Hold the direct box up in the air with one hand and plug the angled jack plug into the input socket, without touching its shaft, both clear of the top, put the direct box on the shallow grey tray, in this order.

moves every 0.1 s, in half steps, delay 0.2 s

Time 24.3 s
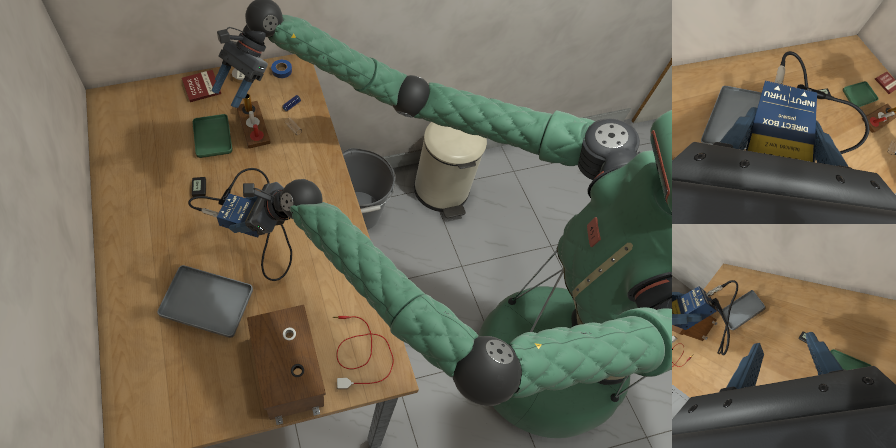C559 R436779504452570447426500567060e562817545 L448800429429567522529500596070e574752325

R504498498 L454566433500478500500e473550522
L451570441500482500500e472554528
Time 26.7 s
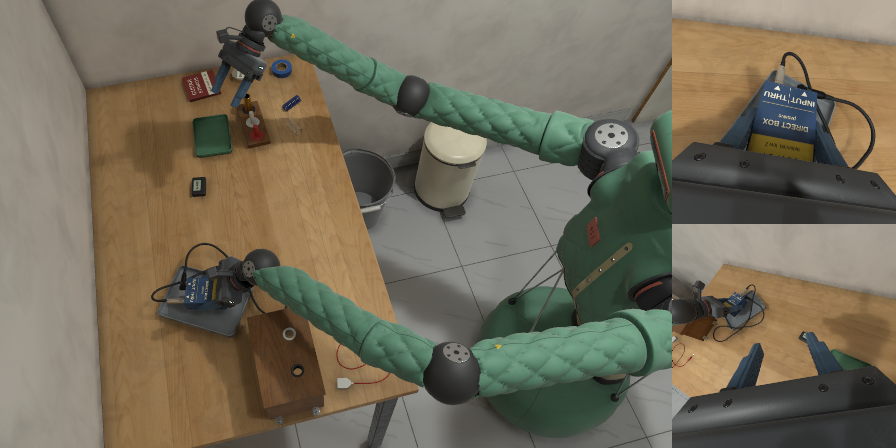C559 R435779504452570446425500567060e562817545 L422849403426567499498500600070e565779332

L504530498
L504518496
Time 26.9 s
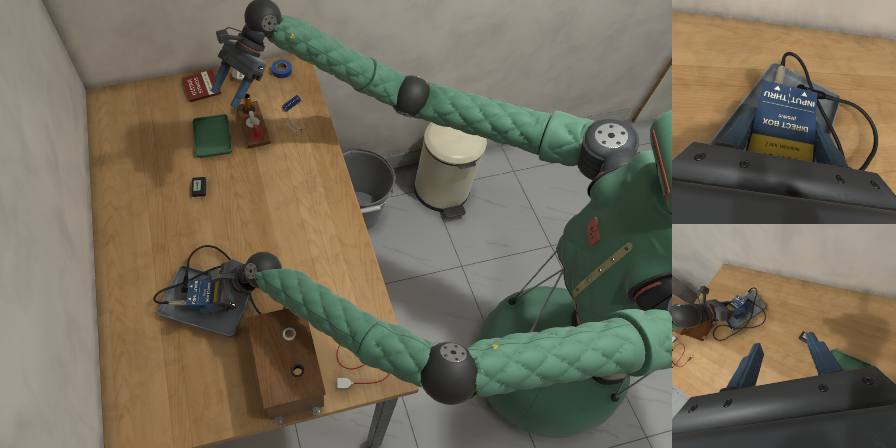C559 R435779504452570446426500567060e562817545 L422854404425567499499500600070e564781333

L504510498
R504496498 L504502498500498500500
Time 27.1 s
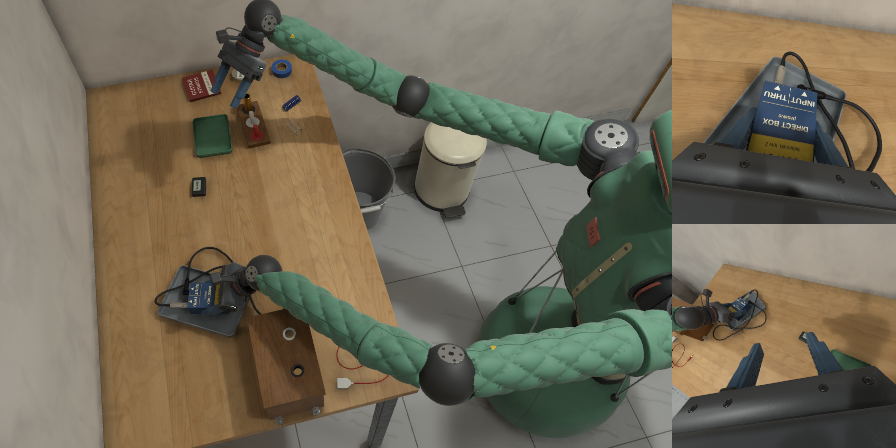C559 R435780504452570446425500567060e562817545 L422857404425566499499500600070e564784333

hold
hold
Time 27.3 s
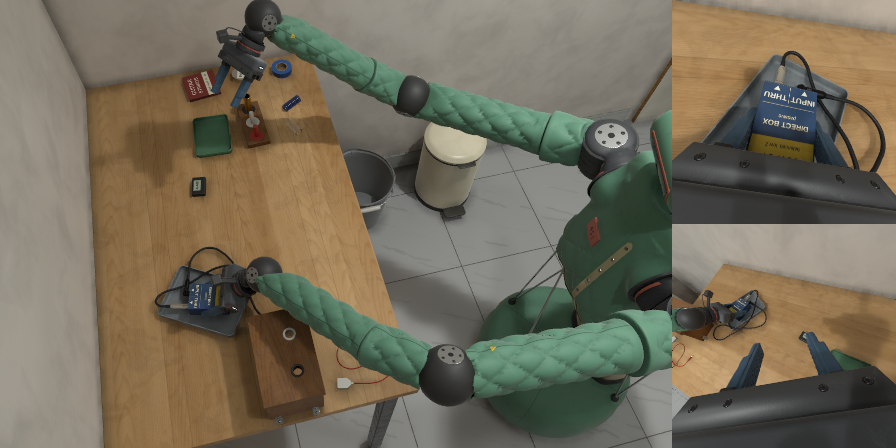C559 R435779504452570446425500567060e562817545 L422858404425566499498500600070e564785333

L504496498500500500500
hold
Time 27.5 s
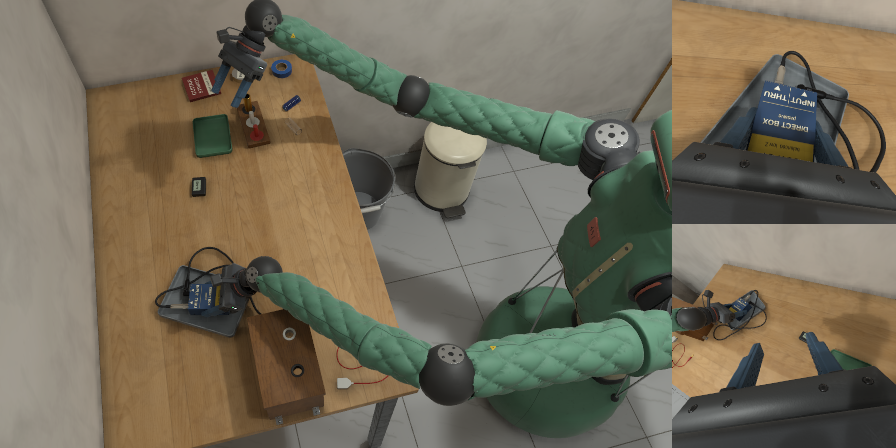C559 R436779504452570446426500567060e562817545 L422858404425566498498500600070e564785333

hold
hold
L504494498
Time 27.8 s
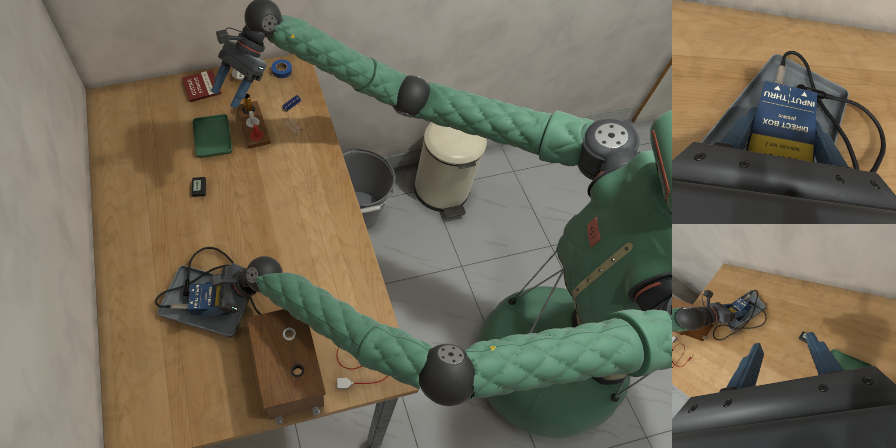C559 R435779504452570446426500567060e562817545 L422858404425566499498500600070e564785333

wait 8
L504496500500500500518
hold
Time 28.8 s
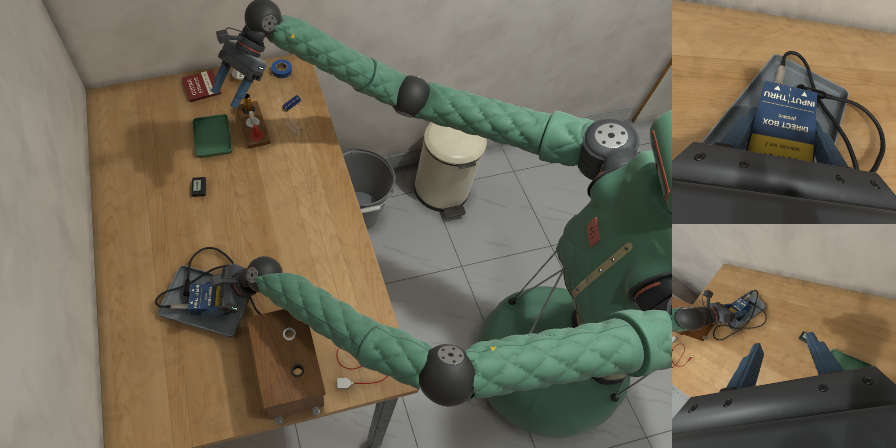C559 R435779504452570446425500567060e562817545 L422858404425566499498500600070e564785333

hold
L504496498
hold
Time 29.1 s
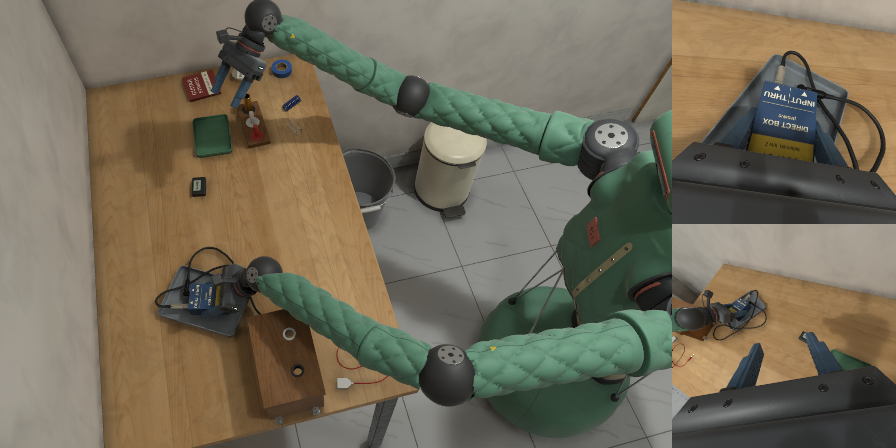C559 R435779504452570446425500567060e562817545 L422858404425566499498500600070e564785333

hold
L504494500
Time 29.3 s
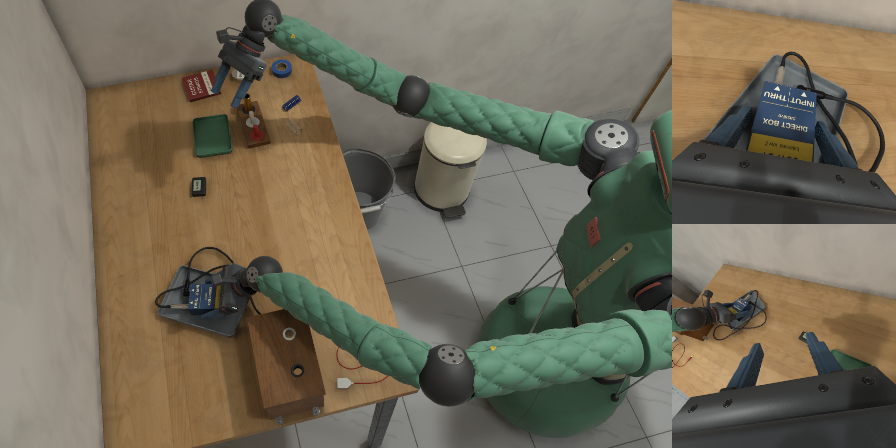C559 R436779504452570446425500567060e562817545 L422858404425566499498500600088e564784333

L508486500
L514470499
L524448499
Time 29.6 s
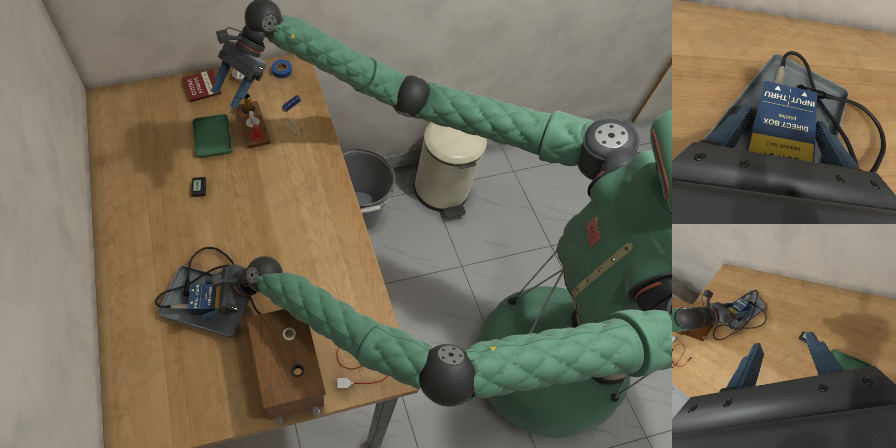C559 R435780504452570446426500567060e562817545 L422858404425566499498500600088e564784333

L534426498
L544414499e511460485
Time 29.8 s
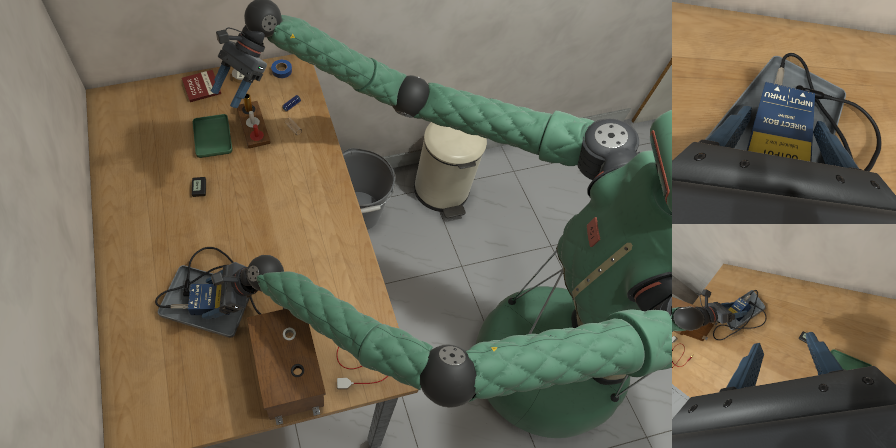C559 R435780504452570446425500567060e562817545 L423856404425566499498500600088e564783332

L550412499e515454483
L554414501e515456483
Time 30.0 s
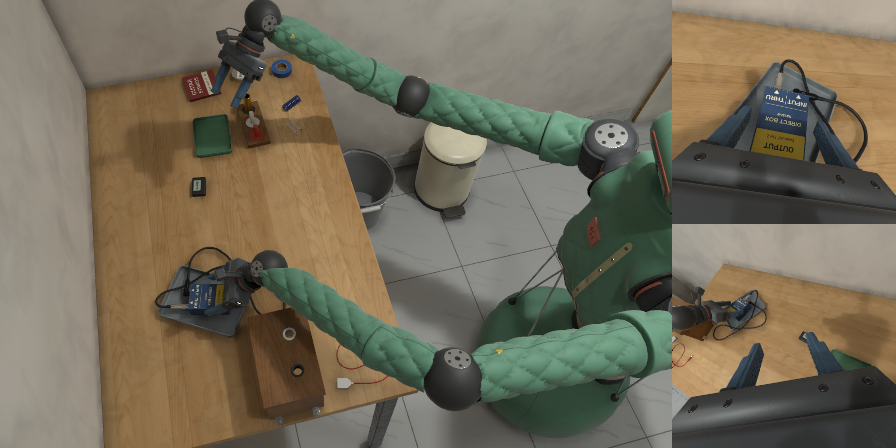C559 R435779504452570446425500567060e562817545 L426848404425566499498500600088e566778329

L546430499
L534448500
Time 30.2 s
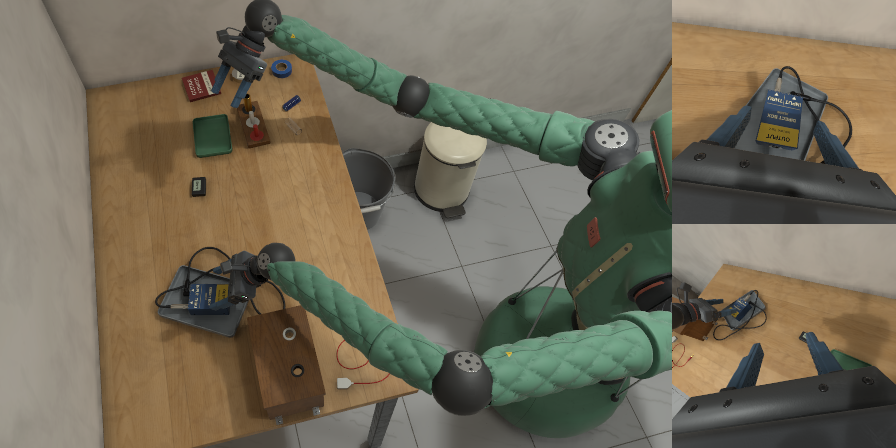C559 R436779504452570446425500567060e562817545 L432839404425566499498500600088e568771325

L520472499
hold
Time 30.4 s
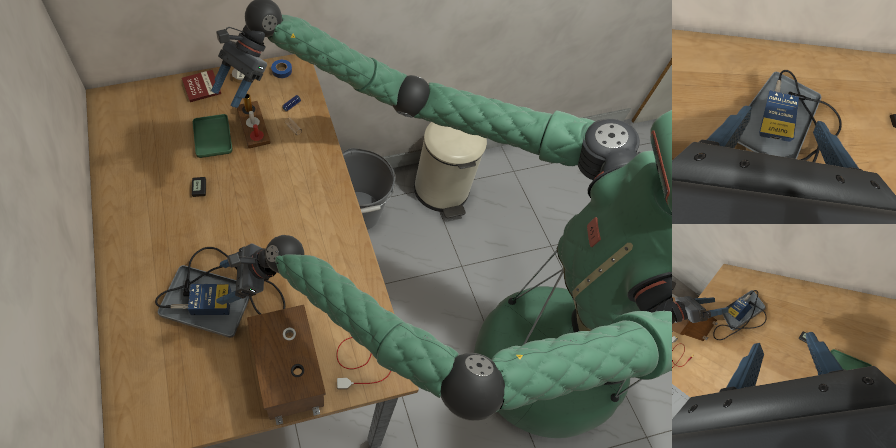C559 R436779504452570446425500567060e562817545 L437831404425566499498500600088e571765322

hold
hold
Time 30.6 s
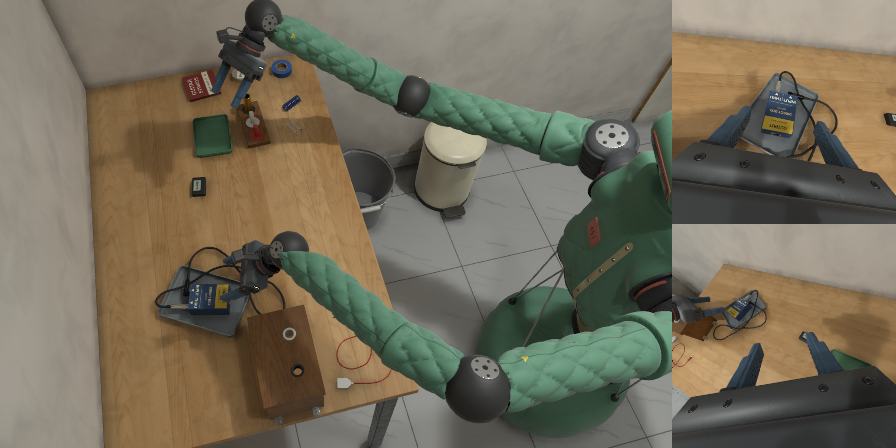C559 R436779504452570446426500567060e562817545 L438829404425566498498500600088e572763320

hold
hold
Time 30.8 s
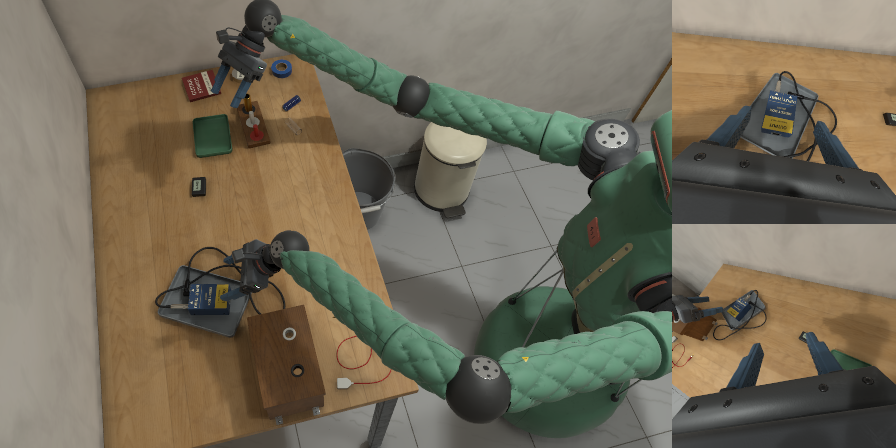C559 R435780504452570446425500567060e562817545 L439828404425566498498500600088e572763320

hold
hold
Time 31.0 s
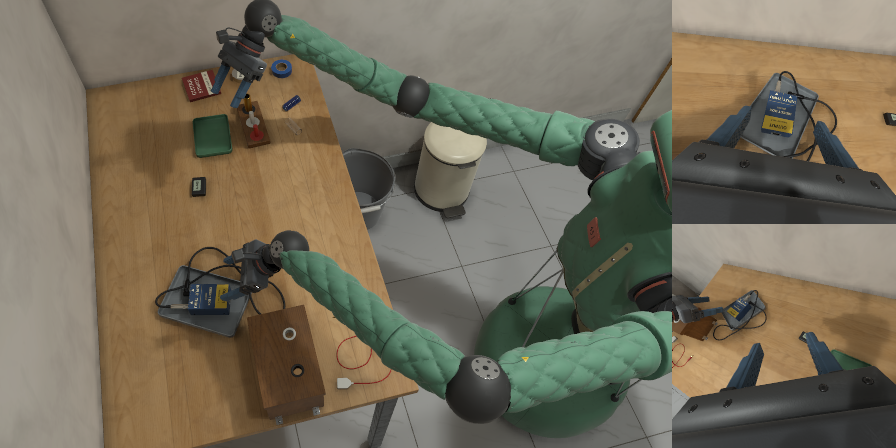C559 R435779504452570446425500567060e562817545 L439828404425566498498500600088e572763320

hold
hold
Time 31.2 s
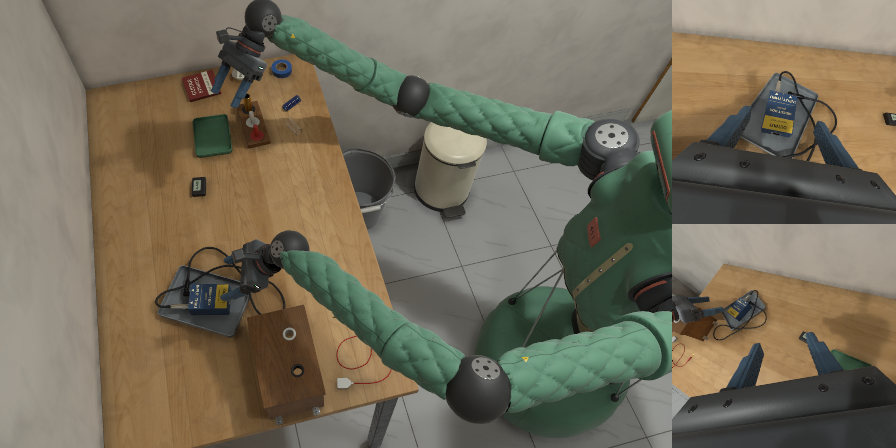C559 R435779504452570446425500567060e562817545 L439828404425566498498500600088e572763320

hold
hold
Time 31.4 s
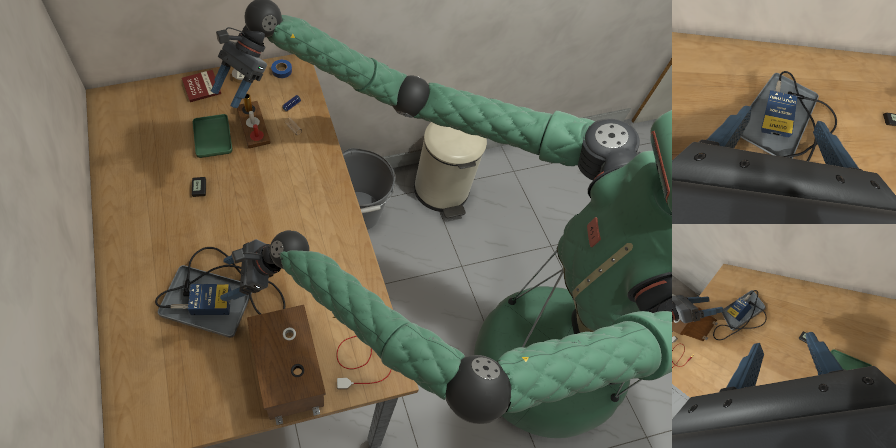C559 R435779504452570446425500567060e562817545 L439828404425566498498500600088e572763320

hold
hold
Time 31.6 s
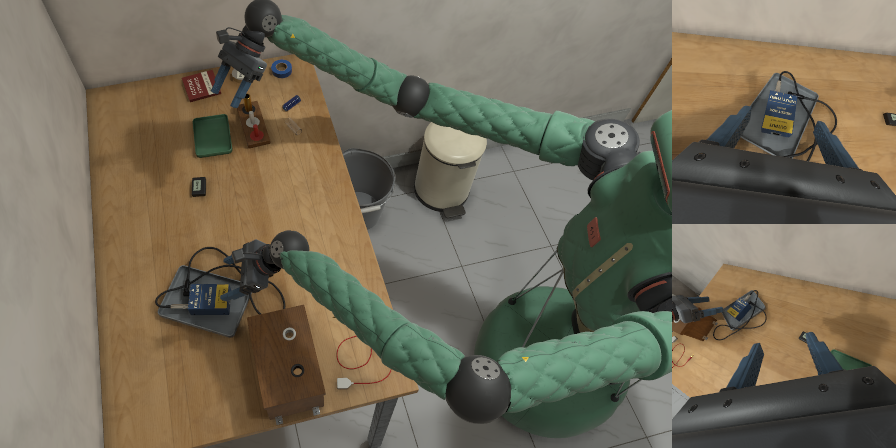C559 R435779504452570446425500567060e562817545 L439828404425566498498500600088e572763320

done
